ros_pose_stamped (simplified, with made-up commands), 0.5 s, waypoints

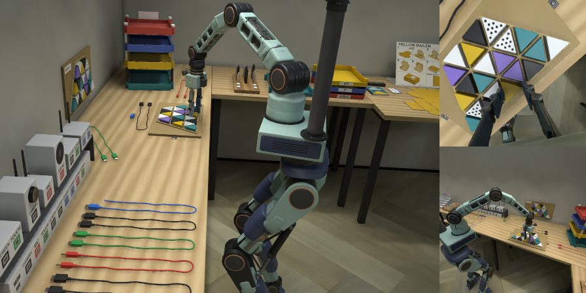R 473 -417 53, 0 0 -100, -29 -96 0, 47. Base. Camera -25 1461 788, 17 -89 -43, -97 -22 7
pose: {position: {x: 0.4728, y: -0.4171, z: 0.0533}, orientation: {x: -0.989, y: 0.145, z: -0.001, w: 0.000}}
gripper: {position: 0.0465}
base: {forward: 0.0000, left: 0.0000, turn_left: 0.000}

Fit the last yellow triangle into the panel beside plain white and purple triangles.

pose: {position: {x: 0.4728, y: -0.4174, z: 0.0525}, orientation: {x: -0.989, y: 0.145, z: -0.002, w: 0.000}}
gripper: {position: 0.0615}
